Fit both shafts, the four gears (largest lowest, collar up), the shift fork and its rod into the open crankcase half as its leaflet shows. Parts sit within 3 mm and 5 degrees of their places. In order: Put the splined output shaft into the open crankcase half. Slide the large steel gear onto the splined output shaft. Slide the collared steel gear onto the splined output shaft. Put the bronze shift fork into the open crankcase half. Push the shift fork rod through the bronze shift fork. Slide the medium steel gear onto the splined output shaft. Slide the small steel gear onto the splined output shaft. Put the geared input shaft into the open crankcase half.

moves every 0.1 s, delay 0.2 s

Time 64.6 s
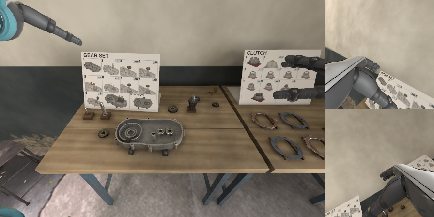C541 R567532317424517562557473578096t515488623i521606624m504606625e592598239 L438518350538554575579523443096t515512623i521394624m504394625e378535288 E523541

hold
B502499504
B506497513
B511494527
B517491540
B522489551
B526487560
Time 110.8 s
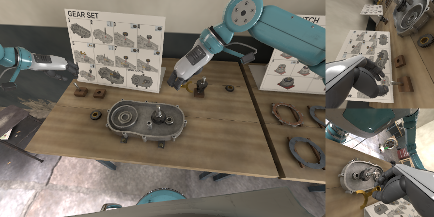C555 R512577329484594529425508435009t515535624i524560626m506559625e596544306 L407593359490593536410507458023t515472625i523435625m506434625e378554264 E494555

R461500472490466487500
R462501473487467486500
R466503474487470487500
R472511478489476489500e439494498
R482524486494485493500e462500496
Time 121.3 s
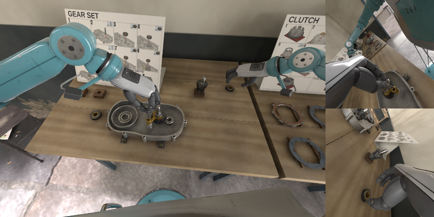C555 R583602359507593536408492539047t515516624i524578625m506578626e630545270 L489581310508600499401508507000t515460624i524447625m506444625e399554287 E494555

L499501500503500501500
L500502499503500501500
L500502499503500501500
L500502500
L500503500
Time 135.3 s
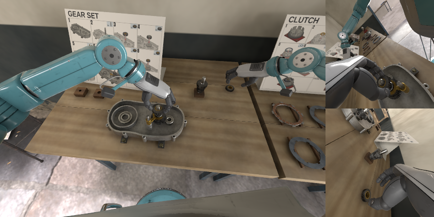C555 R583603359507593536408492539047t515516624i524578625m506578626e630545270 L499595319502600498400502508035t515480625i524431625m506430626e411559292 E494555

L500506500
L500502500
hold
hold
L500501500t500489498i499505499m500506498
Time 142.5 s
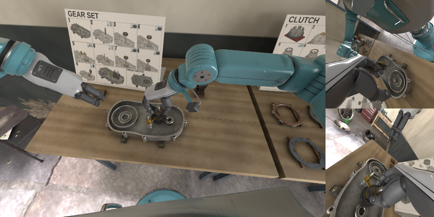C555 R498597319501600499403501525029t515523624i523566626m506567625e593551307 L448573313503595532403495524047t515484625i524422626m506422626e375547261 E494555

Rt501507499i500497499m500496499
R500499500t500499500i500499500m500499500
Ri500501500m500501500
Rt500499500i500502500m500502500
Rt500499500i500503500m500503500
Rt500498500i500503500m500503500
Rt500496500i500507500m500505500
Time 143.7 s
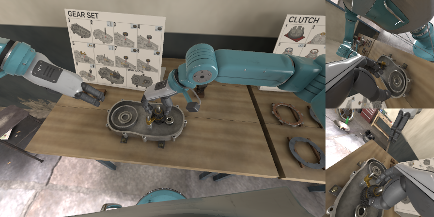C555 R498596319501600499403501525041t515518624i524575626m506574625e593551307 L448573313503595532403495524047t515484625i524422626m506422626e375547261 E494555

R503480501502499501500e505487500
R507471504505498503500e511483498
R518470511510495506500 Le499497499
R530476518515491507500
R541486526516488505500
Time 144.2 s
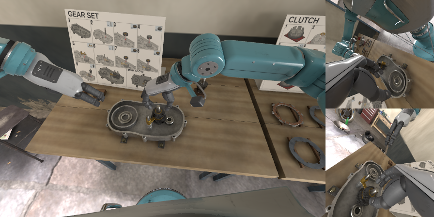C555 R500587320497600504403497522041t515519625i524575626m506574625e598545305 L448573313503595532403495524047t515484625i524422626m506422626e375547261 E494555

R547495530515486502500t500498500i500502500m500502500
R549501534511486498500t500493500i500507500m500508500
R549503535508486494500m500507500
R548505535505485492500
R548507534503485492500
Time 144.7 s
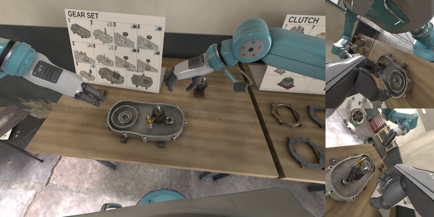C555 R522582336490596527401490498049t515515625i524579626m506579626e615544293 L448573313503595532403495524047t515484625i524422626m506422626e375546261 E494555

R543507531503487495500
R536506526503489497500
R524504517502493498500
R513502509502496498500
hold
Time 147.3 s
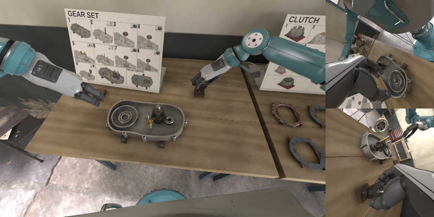C555 R545601356492595531404501473040t515516624i524571626m506572625e612551293 L448573313503595532403495524047t515484625i524422626m506422626e375546261 E494555

Rt501514498i499492499m500493498
hold
Ri499492498
R500497500
R500493500
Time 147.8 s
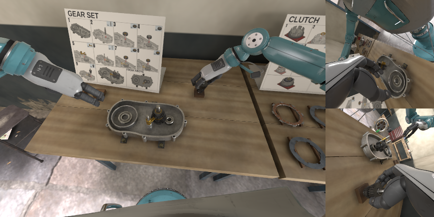C555 R545601356492595531404501473037t515519625i524571626m506572625e612551293 L448573313503595532403495524047t515484625i524422626m506422626e375546261 E494555

R498483499500499500500t501515497
R495471495499497500500t501517496i499492498m500492497
R487467486499491500500t501520495i499491498
R476473474498483499500t501520495i499490498m499491497e493489508
R466484463498476499500e488493511
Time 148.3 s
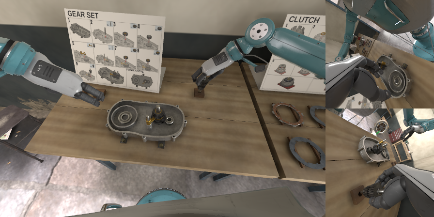C555 R542592353491595530406501467037t516519624i524570625m507571625e612548294 L448573313503595532403495524047t515484625i524422626m506422626e375546261 E494555

R460493457498472499500i498490498e483499514
R458498454499470500500e479504515
R458499453499469501500e476505516
R460501455500471501500e473505516
R464504460500474501500e473507515
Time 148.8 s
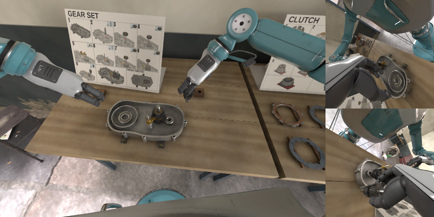C555 R522588331479596520433501426036t516520624i524569625m505572625e603548302 L448573313503595532403495524047t515484625i524422626m506422626e375546261 E494555

R473506470500480502500e478507511
R484508481500488501500
R493507491500494501500
hold
Rt499519496m501490497
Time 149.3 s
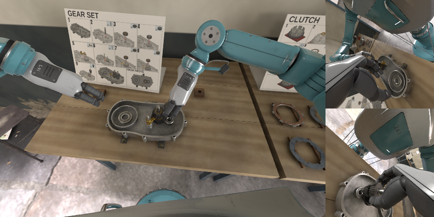C555 R509591317472595513459500409036t516520624i524569625m505572625e593551306 L448573313503595532403495524047t515484625i524422626m506422626e375546261 E494555

R500499500
hold
R500499500
R500499501500500499500
R500498501499500497500
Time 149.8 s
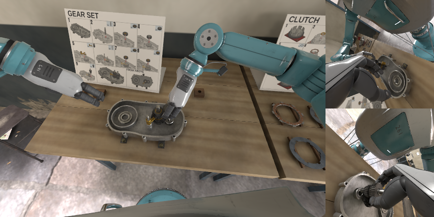C555 R509592317472595513459500409036t515520624i524569625m506572625e593551306 L448573313503595532403495524047t515484625i524422626m506422626e375546261 E494555

R501498503497500495500
R502498504496500493500
R502499504496500493500
R501500502497500494500
R500501501
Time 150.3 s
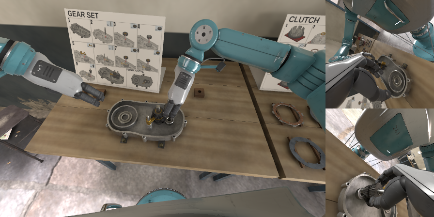C555 R510592318480598508459499409036t515520624i524569625m506572625e589550308 L448573313503595532403495524047t515484625i524422626m506422626e375546261 E494555

R500501501499500499500
hold
hold
hold
R500499499
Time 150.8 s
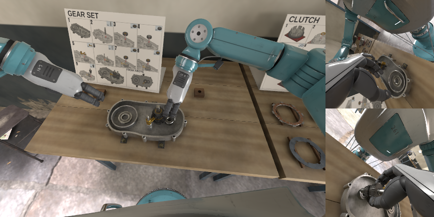C555 R510593319483598506459498409036t515520624i524569625m506572625e588550309 L448573313503595532403495524047t515484625i524422626m506422626e375546261 E494555

R500501499
R500502499499500499500
R500502499
R500502499500500500500
R500502500
R500502500
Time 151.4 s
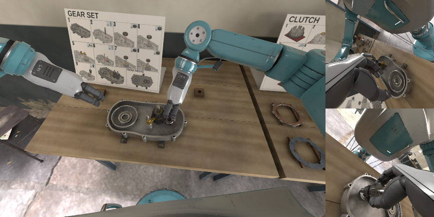C555 R510594318484599505459498409036t514520624i524569625m506572625e587550309 L448573313503595532403495524047t515484625i524422626m506422626e375546261 E494555

R500504500
R500505500
R500499500t502520495i499493498
R501498500
hold
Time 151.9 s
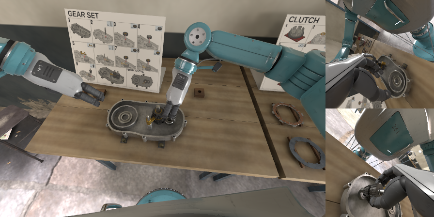C555 R510594318484598505459498409036t514520624i524568625m506572625e587551309 L448573313503595532403495524047t515484625i524422626m506422626e375546261 E494555

hold
hold
hold
R500496500
R501493500
hold
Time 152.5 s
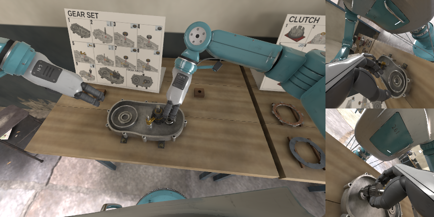C555 R510594318484599505459498409036t514520624i524569625m506572625e587550309 L448573313503595532403495524047t515484625i524422626m506422626e375546261 E494555

R500497500
hold
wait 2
R499500500501500500500
R499501500t502519496i498492498
R500501500
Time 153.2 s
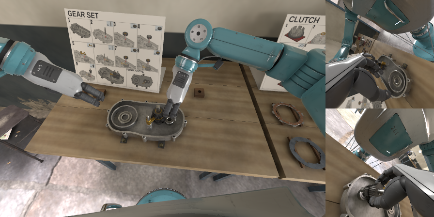C555 R510593318484598506459498409036t515520624i524569625m506572625e587550309 L448573313503595532403495524047t515484625i524422626m506422626e375546261 E494555

R501501500
R500502500
R500502500
R500502500
R500503500
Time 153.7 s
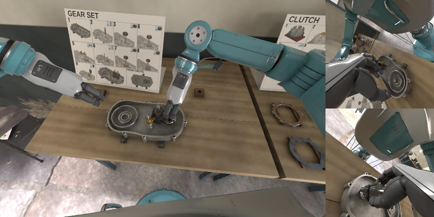C555 R510594319484598506459499409036t516520624i524569625m506572625e587550309 L448573313503595532403495524047t515484625i524422626m506422626e375546261 E494555

R500505500
R500499500
R501498500
R501499500
hold
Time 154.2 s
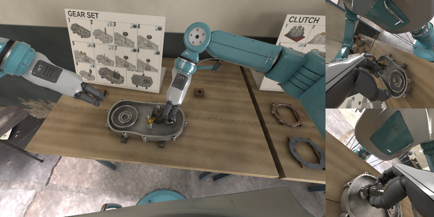C555 R510594319484598506459499409036t515520624i524569625m506572625e587551309 L448573313503595532403495524047t515484625i524422626m506422626e375546261 E494555

hold
hold
R500496500
R500493500
hold
hold
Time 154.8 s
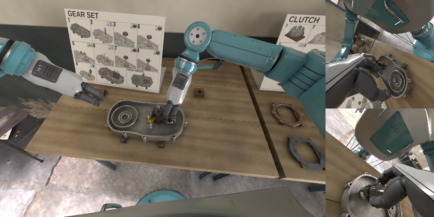C555 R510594319484598506459499409036t516520624i524569625m506572625e587551309 L448573313503595532403495524047t515484625i524422626m506422626e375546261 E494555

hold
R500498499501500500500
R500498499502500501500
R501499498504500504500t500519495
R501499497506500507500
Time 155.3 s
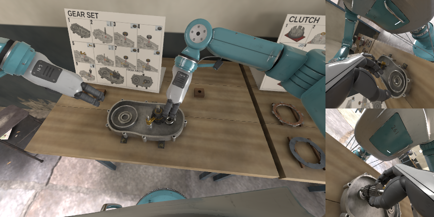C555 R510592318484598507459500409036t516520624i524569625m506572625e588550309 L448573313503595532403495524047t515484625i524422626m506422626e375546261 E494555

R501499496508500510500
R501499496509500511500
R501499496509500510500
R501499496507500508500
R500499498504500505500
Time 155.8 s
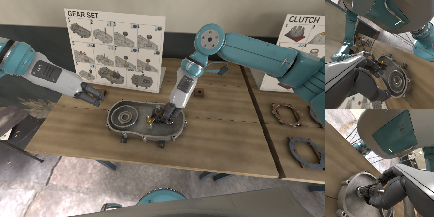C555 R510592317469593520459506409036t515520624i524569625m506572625e597552304 L448573313503595532403495524047t515484625i524422626m506422626e375546261 E494555

R500499499502500503500
hold
hold
hold
R500500500500500501500
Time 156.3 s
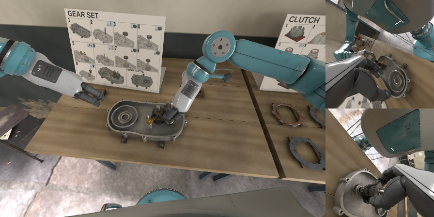C555 R510592317463589525458508410036t515520624i524569625m506572625e599553303 L448573313503595532403495524047t515484625i524422626m506422626e375546261 E494555

R501501500500500502500
R501502499500500503500
R501502499
R500501500
R500501500
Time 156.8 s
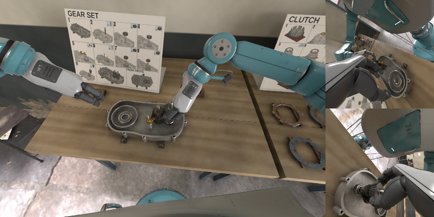C555 R510593317461588525458507410036t515520624i524569625m506572625e601555301 L448573313503595532403495524047t515484625i524422626m506422626e375546261 E494555

R500502500
R501503500
R500503500
R500504500
R500504500t499519496
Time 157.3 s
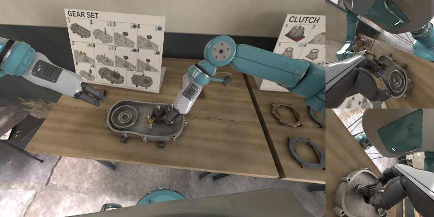C555 R510595317460588525458507410036t515520624i524569625m506572625e601555301 L448573313503595532403495524047t515484625i524422626m506422626e375546261 E494555

R501504499
R501504499
R500504500
R500503500
R500502500
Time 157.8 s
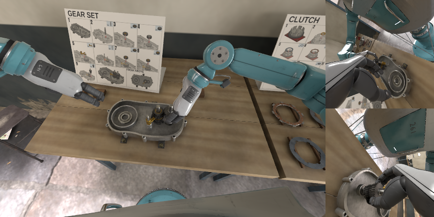C555 R510597317460588525458507410036t515520624i524569625m506572625e601557301 L448573313503595532403495524047t515484625i524422626m506422626e375546261 E494555

R501502499
hold
hold
R500500500
hold
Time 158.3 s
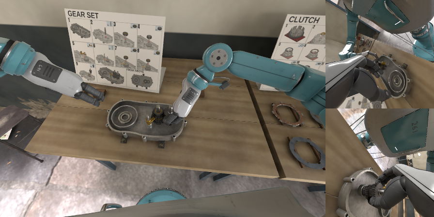C555 R510598317460588525458507410036t514520624i524569625m506572625e601557301 L448573313503595532403495524047t515484625i524422626m506422626e375546261 E494555

R500501500t501515497i499495499m500492498
R500500500t500505499i500498499m500497499
Rt500499500i500501500m500501500
Rt500499500i500501500m500501500
Rt500499500i500502500m500502500
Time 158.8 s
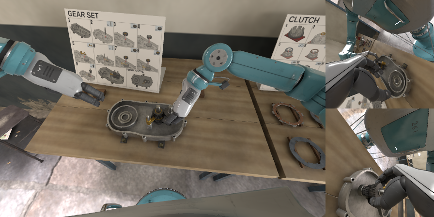C555 R510599317460588525458507410038t514518624i524569625m506573625e600557301 L448573313503595532403495524047t515484625i524422626m506422626e375546261 E494555

R500499500t500498500i500503500m500502500
Rt500495500i500508500m500506500
Rt501495500m500505500
Rt501498500i500506500m500503500
R500498500
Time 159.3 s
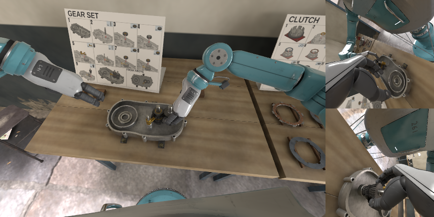C555 R510598317460588525458507410049t514514624i524577625m506579625e600557301 L448573313503595532403495524047t515484625i524422626m506422626e375546261 E494555

R500495500e501494501
R501486500500501499500
R501474500
R505464502499506497500
R512456504497512494500
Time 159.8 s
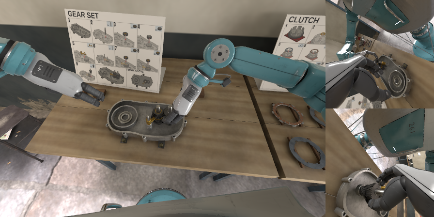C555 R510593317461589526457507410051t515514624i524579625m506579625e601554302 L448573313503595532403495524047t515484625i524422626m506422626e375546261 E494555

R518457506496518491500
R521465507496522491500e513472496
R518477506497519493500
R511488504499512495500
R505496502499506497500
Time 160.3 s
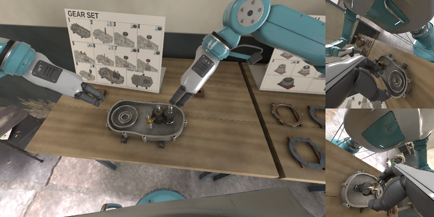C555 R519574320482594529433510426051t515514624i524579625m506579625e606541301 L448573313503595532403495524047t515484625i524422626m506422626e375546261 E494555

hold
R501500501500501500500
hold
R500500500
hold
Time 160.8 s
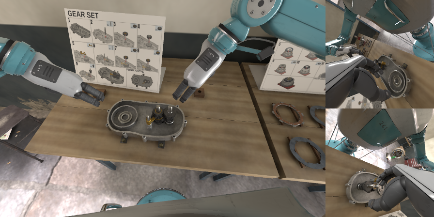C555 R521573320486594530429511430051t515514624i524579625m506579625e606540300 L448573313503595532403495524047t515484625i524422626m506422626e375546261 E494555

hold
hold
hold
hold
hold
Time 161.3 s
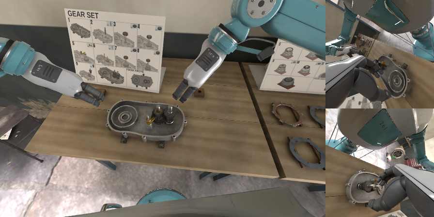C555 R521573320486594530429511430051t515514624i524579625m506579625e606540300 L448573313503595532403495524047t515484625i524422626m506422626e375546261 E494555

hold
hold
hold
hold
hold
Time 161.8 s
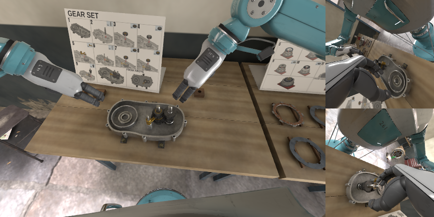C555 R521573320486594530429511430051t515514624i524579625m506579625e606540300 L448573313503595532403495524047t515484625i524422626m506422626e375546261 E494555

done
